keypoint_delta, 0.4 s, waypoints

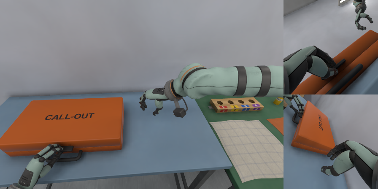R 32 351 332, -12 99 7, -85 -14 51, 30, tips 13 18 105, 18 61 105, 3 61 105. L -272 435 220, 31 39 87, -14 92 -37, 5, tips 11 -28 104, 18 -45 104, 4 -46 106. Base. Camera 491, 1 64 77, 100 -1 0

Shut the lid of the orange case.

R500500500503500497496499502t500500500i500501500m500500500 L501505499498498501496507498t503485495i499506497m500505497 B500500500
